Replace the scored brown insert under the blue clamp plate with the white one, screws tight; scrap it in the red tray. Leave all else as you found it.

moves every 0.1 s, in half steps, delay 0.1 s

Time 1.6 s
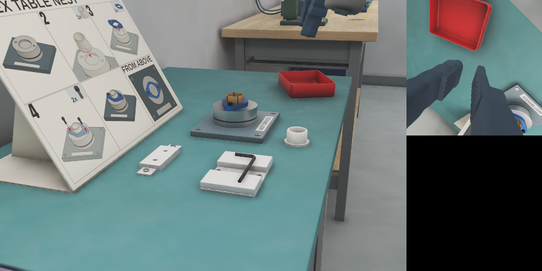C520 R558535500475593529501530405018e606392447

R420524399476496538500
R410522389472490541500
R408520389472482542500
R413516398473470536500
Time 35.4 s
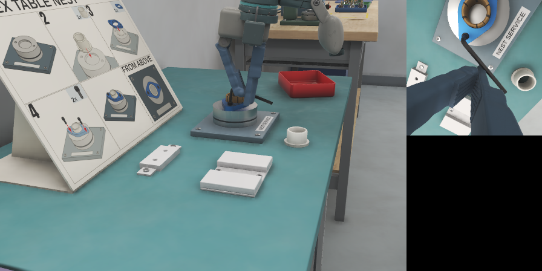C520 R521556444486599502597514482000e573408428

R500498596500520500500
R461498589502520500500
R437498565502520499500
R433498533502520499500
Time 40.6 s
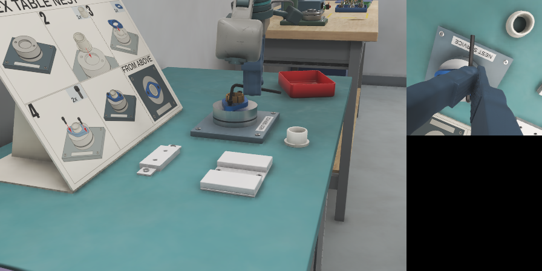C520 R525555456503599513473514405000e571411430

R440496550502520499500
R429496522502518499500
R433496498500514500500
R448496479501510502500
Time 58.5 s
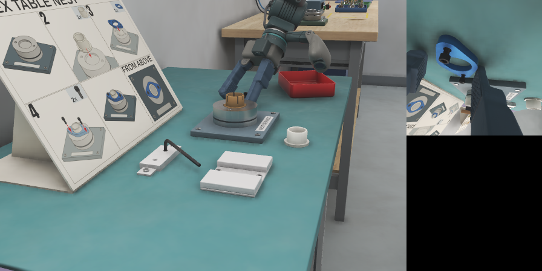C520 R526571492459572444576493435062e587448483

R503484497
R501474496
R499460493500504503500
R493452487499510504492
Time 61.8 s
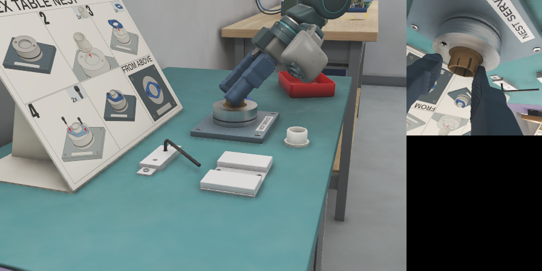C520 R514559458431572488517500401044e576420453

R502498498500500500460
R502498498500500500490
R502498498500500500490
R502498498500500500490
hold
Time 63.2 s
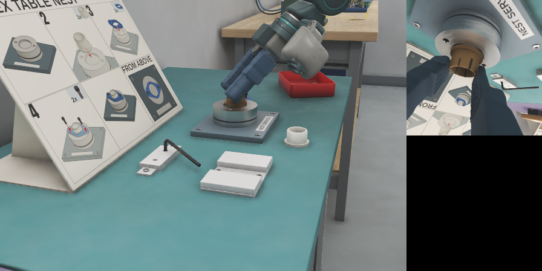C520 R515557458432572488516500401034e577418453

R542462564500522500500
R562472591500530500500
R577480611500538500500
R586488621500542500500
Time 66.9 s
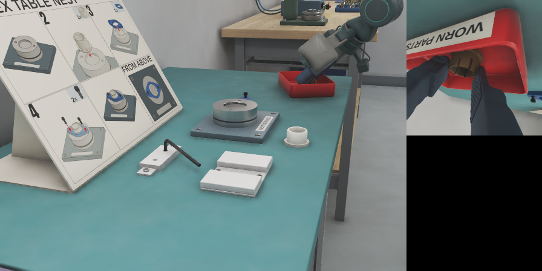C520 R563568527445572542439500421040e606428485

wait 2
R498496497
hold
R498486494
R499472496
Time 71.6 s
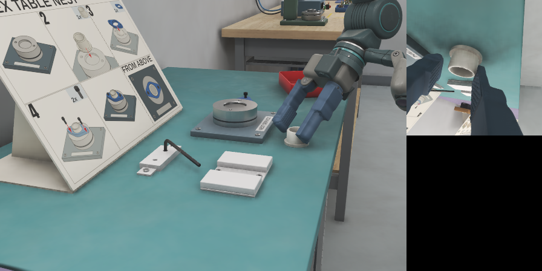C520 R543569432444572459559500419043e576428462

R501498498503500500460
R501498498503500500460
R501496498500500500460
R501496498500500500490
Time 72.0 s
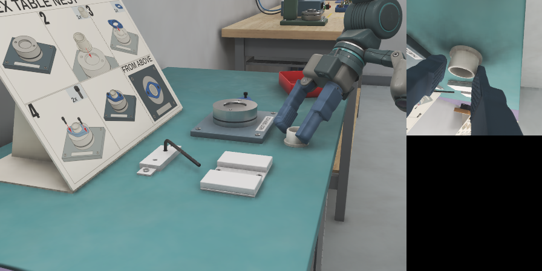C520 R543569432444572459559500419035e576428461

R503498500500500500490
R501498498500500500490
hold
hold
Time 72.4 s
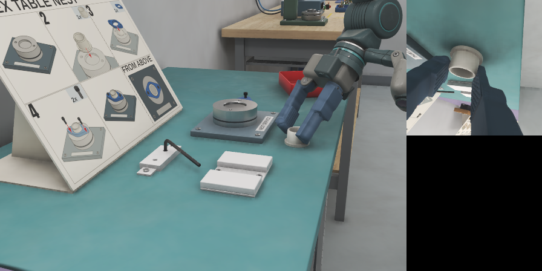C520 R543569432444572459559500419034e576428462

R503498500
hold
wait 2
R501484498
R499468502500502500500
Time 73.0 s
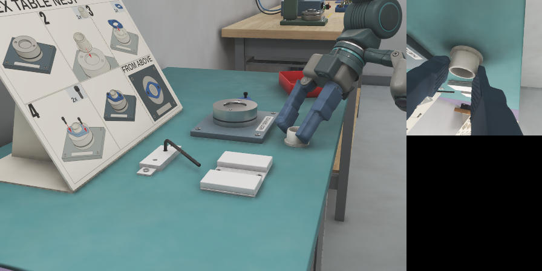C520 R543569432444572459559500419034e576428462

R490452510500506500500
R476444522500514500500
R454440540503524500500
R435444557503532499500
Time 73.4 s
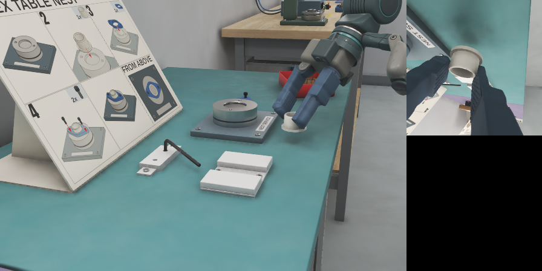C520 R540561434443572462555500417034e579420458

R418456572502538501500
R412470580499540502500
R419486573499536502500
R436500560499528502500
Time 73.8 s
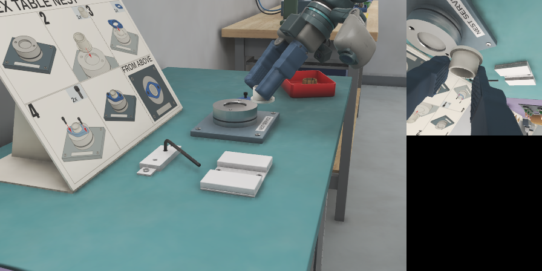C520 R525553448436573477533500406034e581412452

R460510538501520502500
R478514523501512502500
R492508509
hold
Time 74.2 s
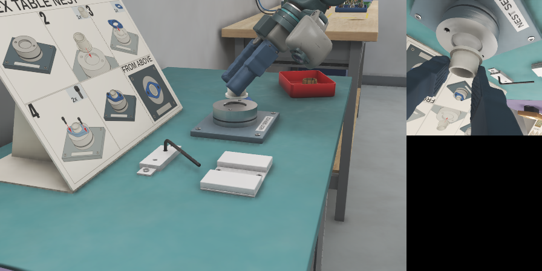C520 R515554457432572487519500402034e578415452

hold
hold
hold
R502502500
R502506502500500498500
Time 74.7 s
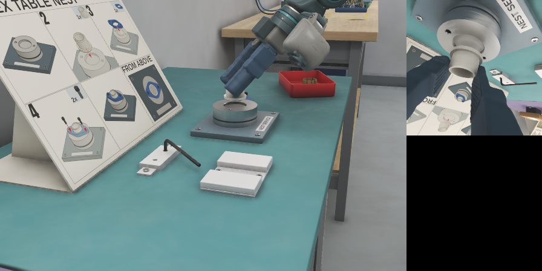C520 R514555457432572487518500402034e578416452

R502508502
R502508500500502498500
R502510498
R502510498
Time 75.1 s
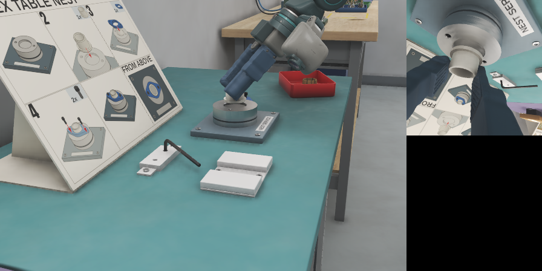C520 R514556458433573488518500402034e577417452

R502508500
R504506501
R502504500
R502504498
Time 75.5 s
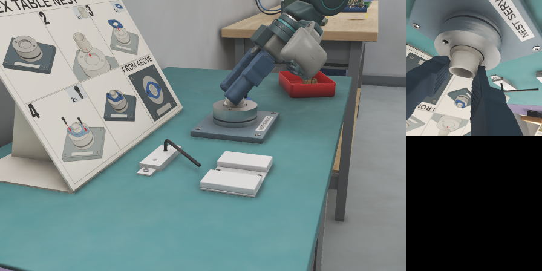C520 R514559458433573488517500402034e576419453

R502504498
hold
hold
R502500498500500500513
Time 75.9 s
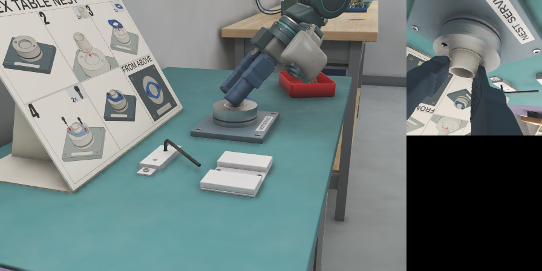C520 R514560458433573488517500402034e576420453

hold
hold
hold
hold
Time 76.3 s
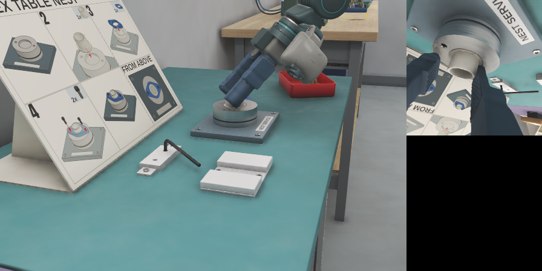C520 R514560458433573488517500402048e575420453

R503496496
R503490496
R503480496
R504470503500496500520
R506466511498490500500
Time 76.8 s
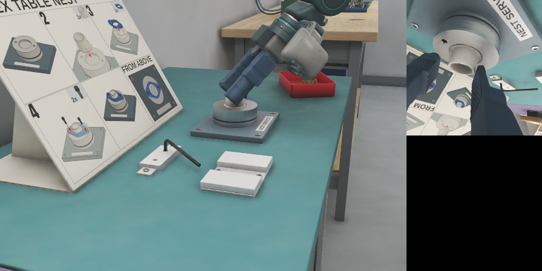C520 R514558457433573488517500402048e576419453

R507468524498482502500
R511476535496474501500
R517486548498466501500
R524498559498460499500
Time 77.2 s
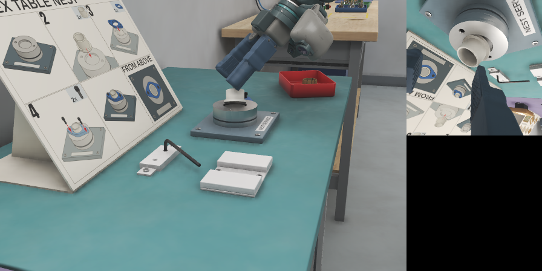C520 R515551462434572476532498405068e582415456

R530510570499456497500
R533516574497450497500
R538512577497450496500
R544516579499456494500
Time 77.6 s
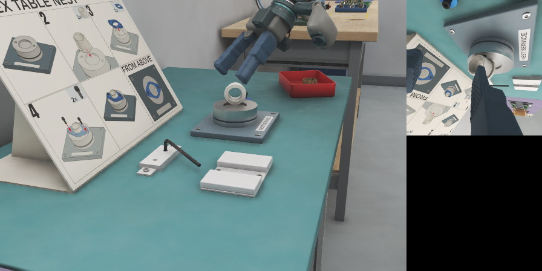C520 R521553476446571455561496421068e587422468

R541528575499468494500
R531536565498480496500
R521538551500490497500
R511530537
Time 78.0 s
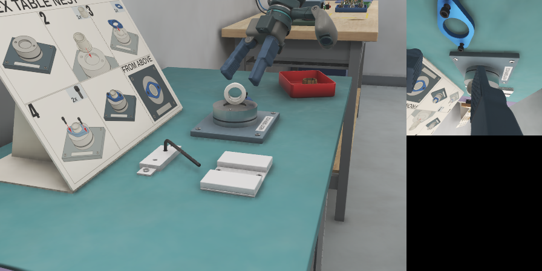C520 R528559491459572443576492435068e589435479

R505518520
R501508507
hold
hold
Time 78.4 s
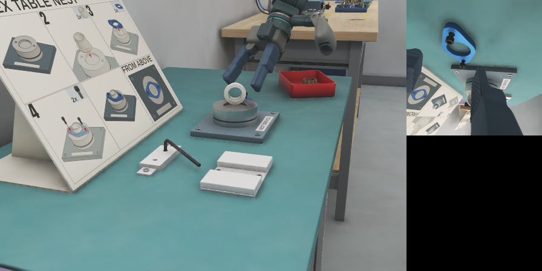C520 R529563495460572444576492436068e590441482

hold
hold
hold
R500496497
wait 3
R496508493500500500496
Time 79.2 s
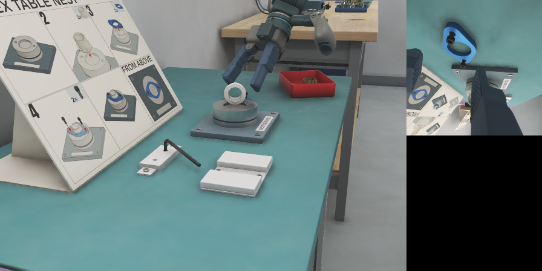C520 R529563495459572444576493435068e590441482

R490520487499500501492
R487532484
R486534486
R490528490
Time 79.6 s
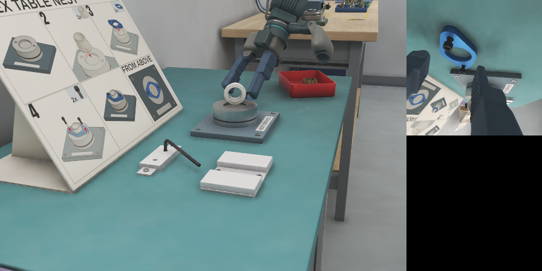C520 R527568493459571443576492436060e588445483

R496518496
hold
R501500499
hold
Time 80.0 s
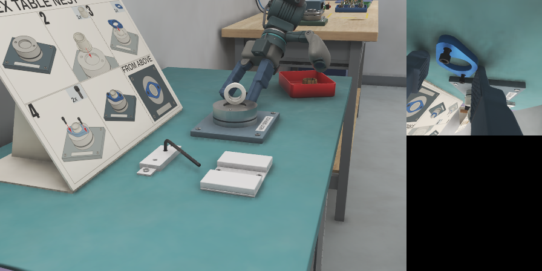C520 R526571492459571443576492436060e587448483

R500498497500502500460
R500498497500502500460
R500498497500500500460
R500498497500500500460
R501498499500500500490
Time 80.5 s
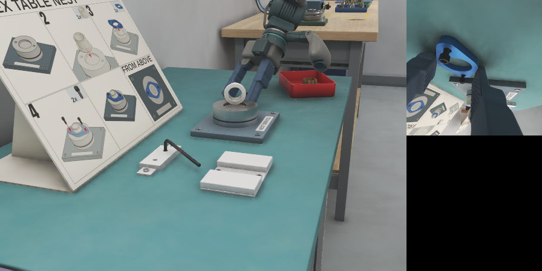C520 R526571492459571443576492435050e587448483

R501498499500500500490
R501498499500500500490
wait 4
R500490497
R501478496
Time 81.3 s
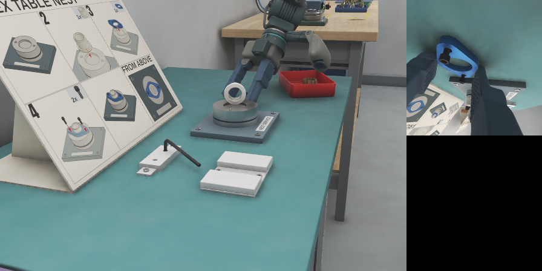C520 R526571492459571443576492435050e587448483

R500454492
R499436487500498500500
R496420479
R496416470
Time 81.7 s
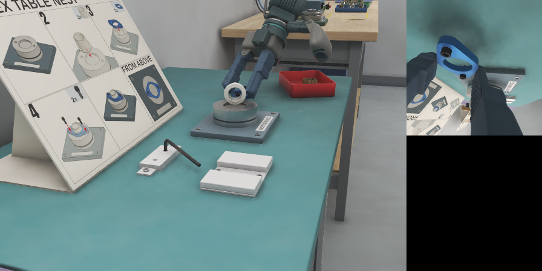C520 R526564491459572444576492435050e588442481

R492430452499498501500
R489452432
R484478412
R482488404
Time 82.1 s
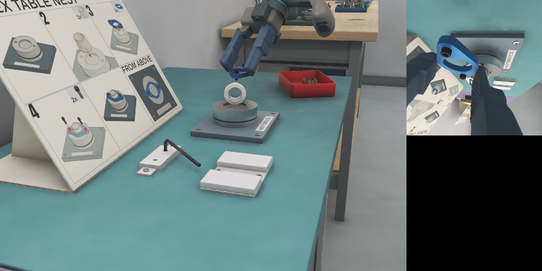C520 R524550482459571443576492436050e588429474

R483496399
R486498405
R490506421
R494514442
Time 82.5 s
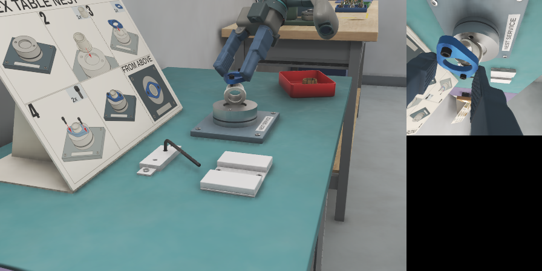C520 R521549463459571443576492436050e583422465

R498518469
R500516489
R503510497
hold
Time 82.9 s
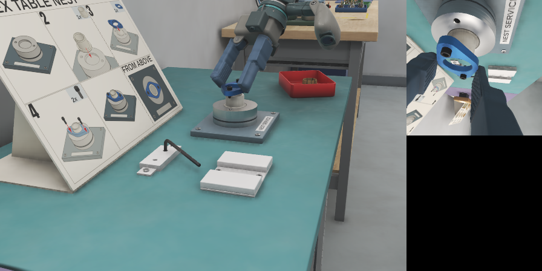C520 R519553455459571443576492436050e580423462

hold
R501496499
hold
hold
R503500500503502500500
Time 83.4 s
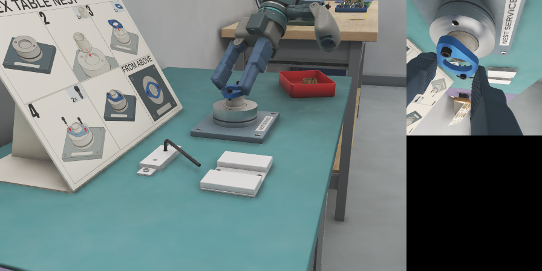C520 R519554455459571443576492436050e580424462

R503502500
R503504500503502500500
R501506499
R501508499
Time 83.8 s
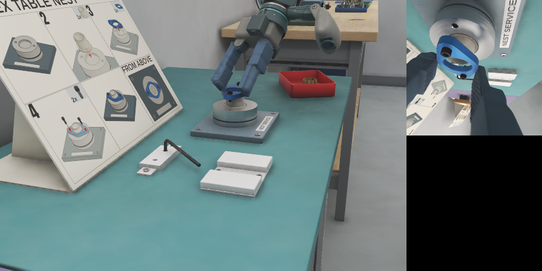C520 R520555455459572444576493435050e580423462

R501508499
R501508499
R501508499
R501510499
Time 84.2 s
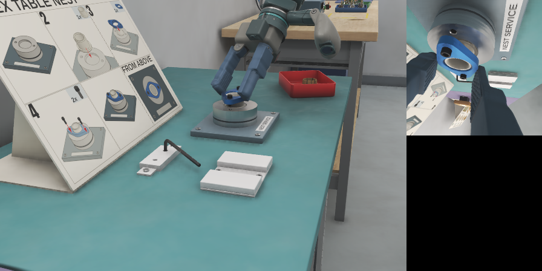C520 R519557455459572444576493435050e579425463

R503510500
R503508500
R503506500
R501504499
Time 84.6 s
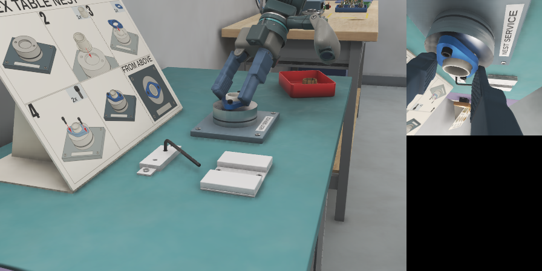C520 R520559455459572444576493435050e578427463

R501502499
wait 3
R501498499500500500512
hold
hold
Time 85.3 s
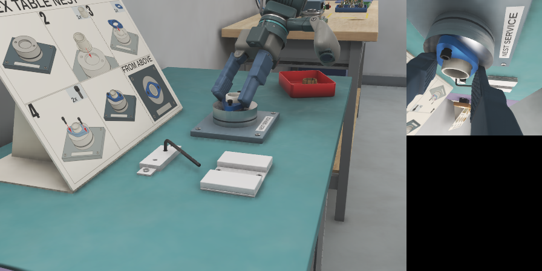C520 R520560455459572444576493435050e578428464

hold
hold
R503498497
R504494496
R504484496
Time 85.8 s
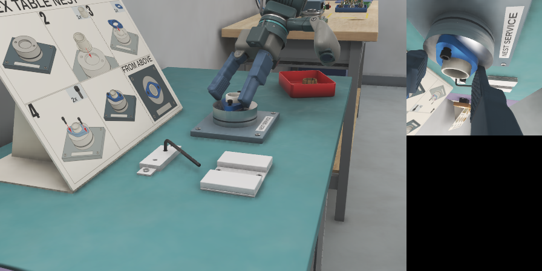C520 R520560455459572444576493435062e578428464

R501474499501502501460
R496464496500508503460
R490462493500516506460
R483464489503528508474
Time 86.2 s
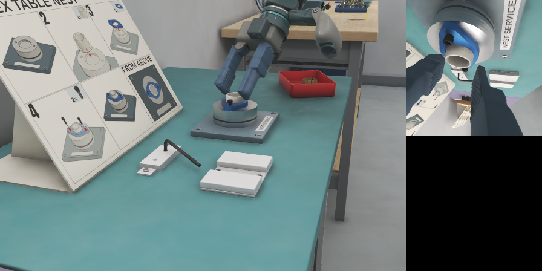C520 R519554455455572447573495432033e579424462

R480476484506540511500
R477486487512546508500
R479496491518546504500
R481500492527540497500
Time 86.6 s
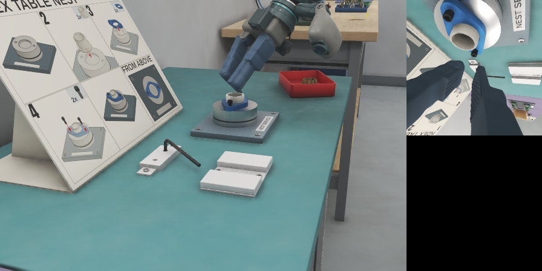C520 R514551453439571465552503415016e581416456

R485502490536530492500
R486502485542508488500
R488504477548488482500
R484502473552464479500
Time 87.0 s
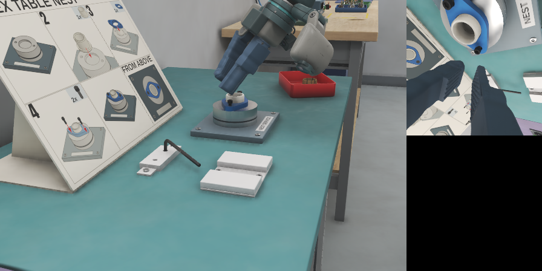C520 R511552450440580494540523411016e577410442

R483500470552446477500
R480498471553434475500
R481498474549428474500
R480498473546426472500
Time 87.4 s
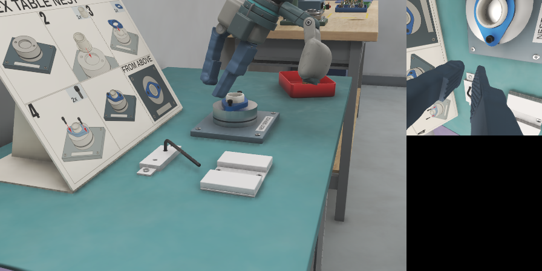C520 R507553445454589505573541446016e574408430

R482498475544424472500
R481498475543422471500
R481498475539422471500
R479498473535424467500
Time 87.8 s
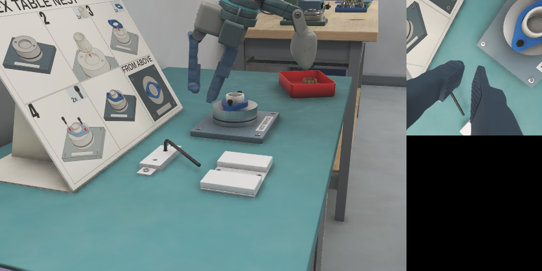C520 R503553439468594512595532505016e570409422

R479498474532426465500
R479498476523438467500
R480500474510452470500
R482508467496472475500
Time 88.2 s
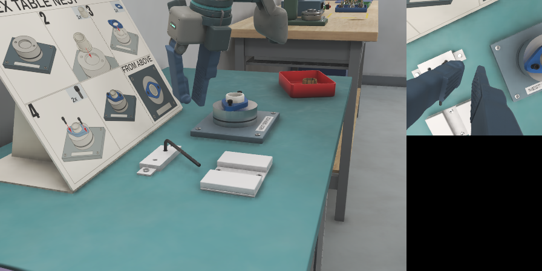C520 R498553434484597519585504553016e565413415

R481518456486486481500
R482530451483498490500
R483536454486502495500
R488534463
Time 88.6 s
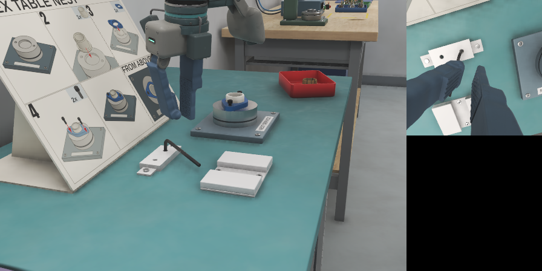C520 R494558425495599510580498560016e560420413

R493526472497502500500
R498514486
hold
R503498500
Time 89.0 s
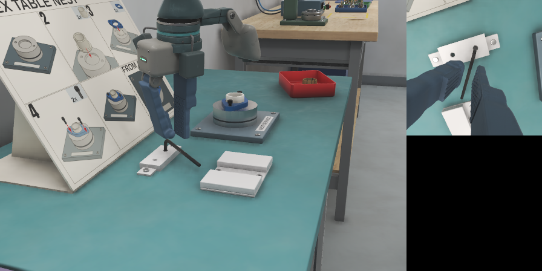C520 R492563421495600508580499559016e556425411

hold
hold
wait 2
R503496502
R505496504
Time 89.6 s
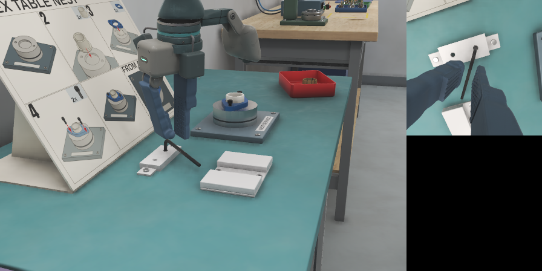C520 R492563421495600508580499559016e556425411

hold
hold
hold
R502510497497498500500
R504524495496496499500
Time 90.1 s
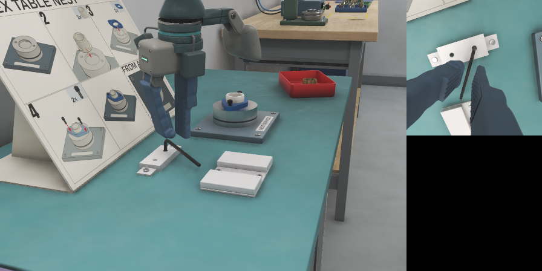C520 R492563421495600508580499559016e557425411

R502536494
R499538494497498498500
R499532494
R500522497
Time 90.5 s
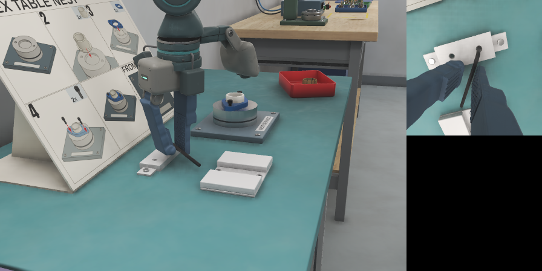C520 R492571420497600505579500561016e554430412

R501508498499500502500
hold
hold
R503498500500500500484
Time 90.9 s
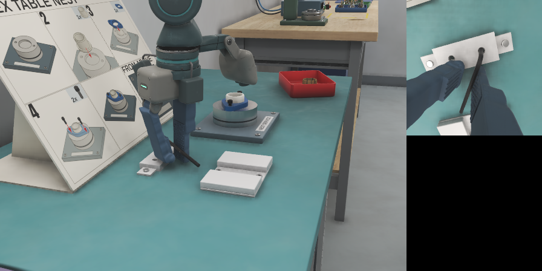C520 R492573419496600504579500561016e553433412

hold
hold
hold
hold
